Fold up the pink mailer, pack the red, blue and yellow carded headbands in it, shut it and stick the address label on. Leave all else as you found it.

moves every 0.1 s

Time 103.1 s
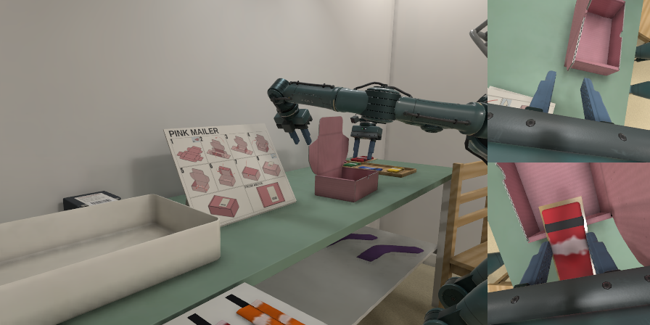C510 R623552588483597481426500568049e704516615 L555530541542577548577498436036e592498469

R470499467
R470500467500499500500
R471506468
R474515471
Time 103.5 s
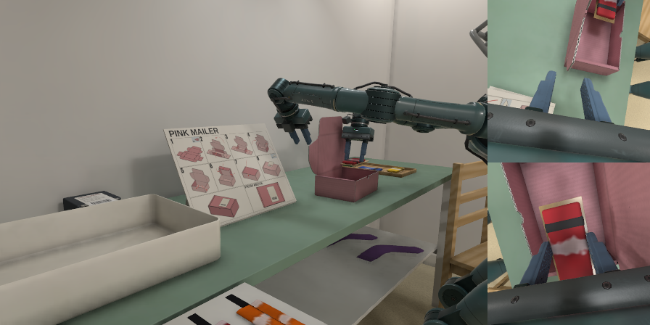C510 R610553574484597480423500564049e690515605 L555529541542577549577498436036e592498469

R483529481e486509486
R492539491
R497545498
R500543499
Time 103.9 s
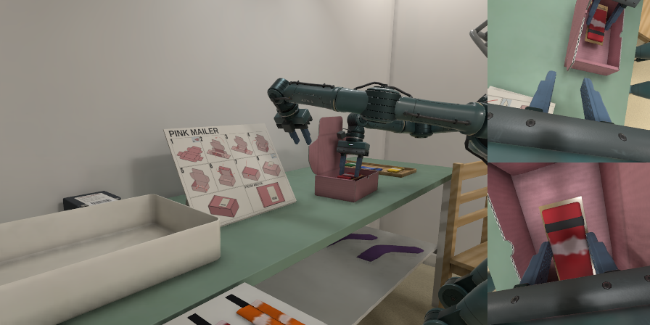C510 R605568568484597480423500564049e687521600 L555529541542577549577498436036e592498469

R500532500
R500519501
R500509501
R501505500
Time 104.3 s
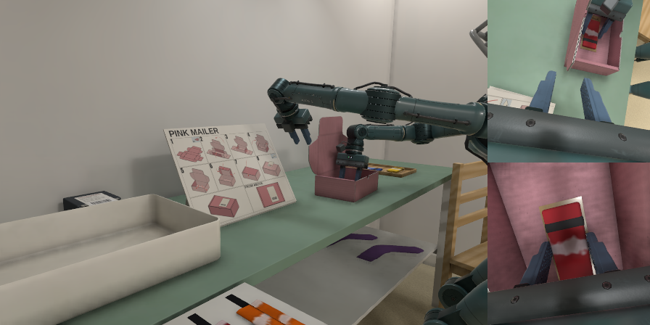C510 R605578568483597480423500564049e687527600 L555529541542577549577498436036e592498469

hold
hold
R500501500500500500517
hold
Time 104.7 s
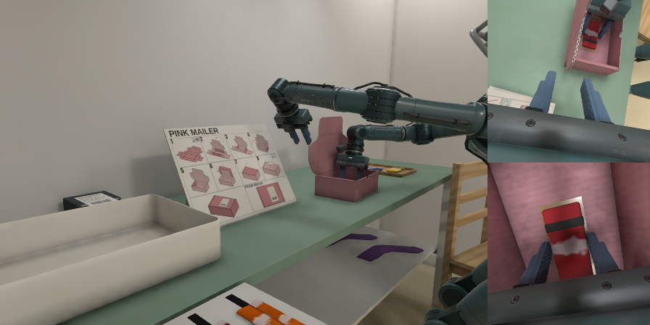C510 R605578568483597480423500564055e687527600 L555530541542577549577498436036e592498469

R500500500
hold
R500496500
R500481500
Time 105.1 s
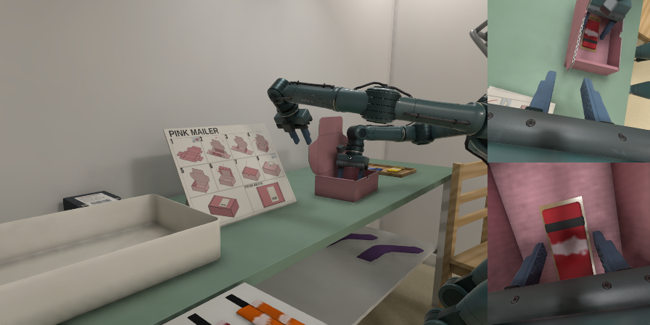C510 R605578568483597480423500564066e687527600 L555530541542577549577498436036e592498469

R499464500
R500456500
R501456501e498474503
R508460508500505499500e504476508
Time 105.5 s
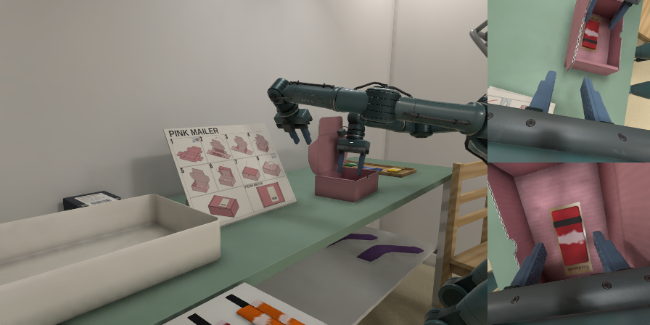C510 R605561568483597480423500564066e687518601 L555529541542577549577498436036e592498469

R514465516500511499500
R522479525500515499500
R527491531500518498500
R529499533500519498500
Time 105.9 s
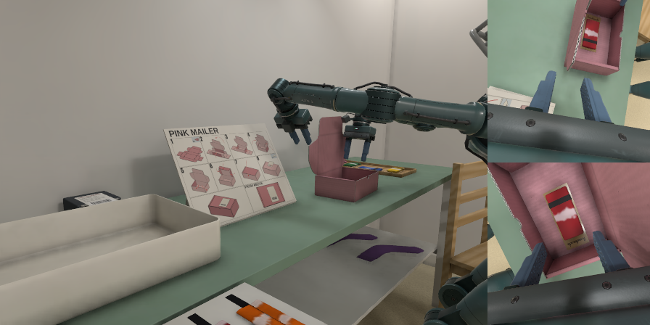C510 R614551578481597484439501579066e695514609 L555530541542577549577498436036e592498469

R529501533500518498500
R530502533500518498500
R530502533500518498500e533499517
R529502533499518498500
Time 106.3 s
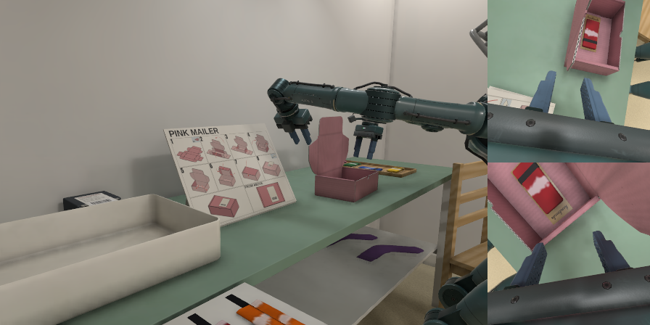C510 R626551593480597490462502593066e709515617 L555530541542577549577498436036e592498469

R529501533499518498500
R530502533500517498500
R529502534500518498500
R527501535500518498500
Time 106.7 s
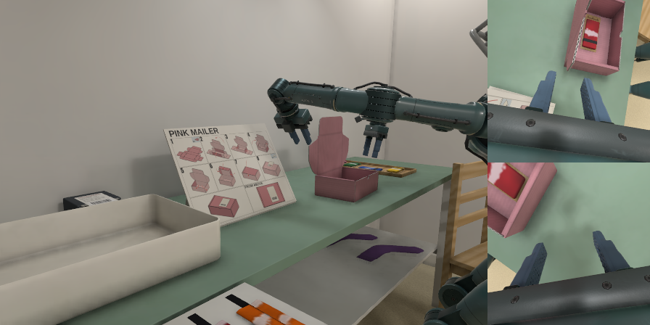C510 R639552607480598495489503599066e723515622 L555529541542577549577498436036e592498469

R525501536500518498500
R523501538501518498500
R520501540501518498500e520494503
R517500541500518498500
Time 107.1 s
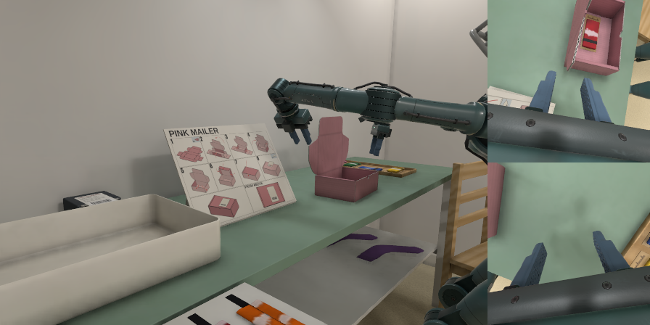C510 R648553624482598501516502599066e733514624 L555530541542577549577498436036e592498469

R516500542500518499500
R516500542500518499500
R516501542500518498500
R516502541501518498500
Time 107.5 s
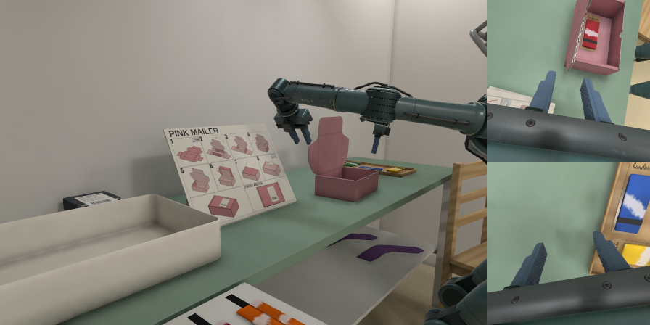C510 R655553642485599504542502591066e736513624 L556529541542577549577498436036e592498469

R517504541501518498500
R518507540500519499500
R519511538500518499500
R520516536501512499500
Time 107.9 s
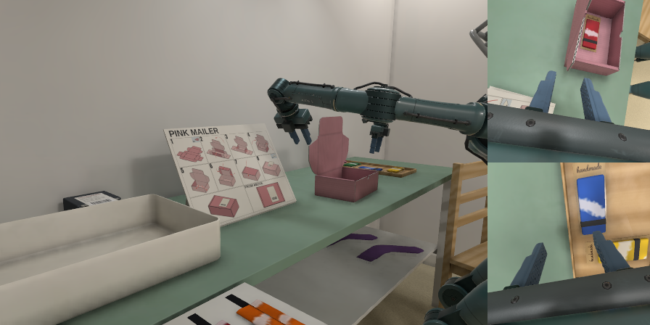C510 R661555657488599508562501578066e737514624 L555529541542577549577498436036e592498469

R520517532501507499500
R513512520
hold
hold
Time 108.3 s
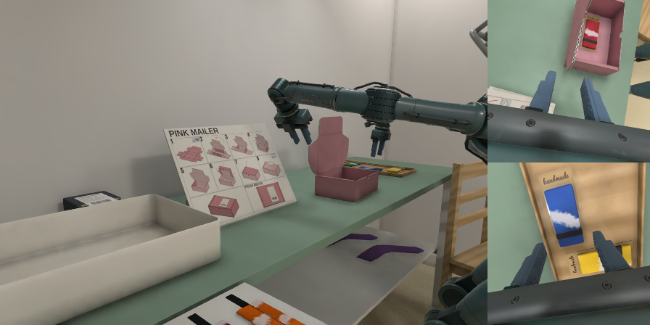C510 R668561668490599509569500572066e738516624 L556529541542577549577498436036e592498469

hold
R492511507e490498499
R486522513500499500500e478503498
R486530512
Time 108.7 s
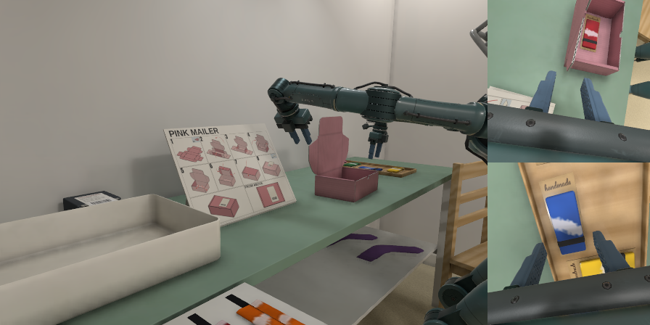C510 R664565671490599509569500573066e733516624 L556529541542577549577498436036e592498469

R491532507500499500500
R496527504
R499519501
R500511500
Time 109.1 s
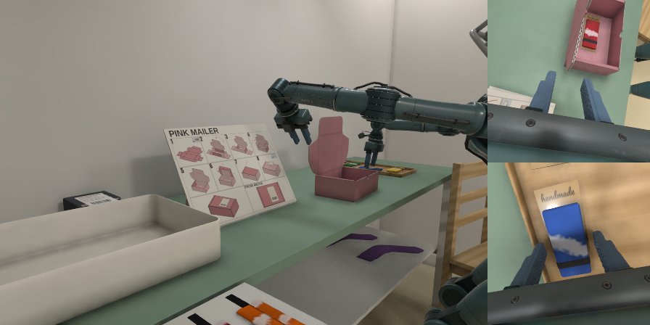C510 R662576672490599509568500573066e729521623 L555530541542577549577498436036e592498469

R500506500
R500503500
hold
R500500500
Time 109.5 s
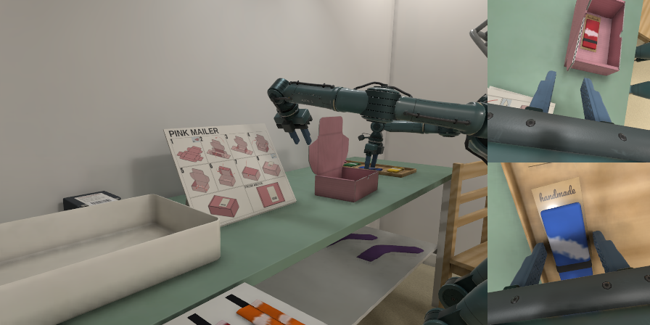C510 R662578672490599509568500573066e729521623 L555530541542577549577498436036e592498469

hold
R500500500500500500495
hold
R500500500500500500495
R500500500500500500495
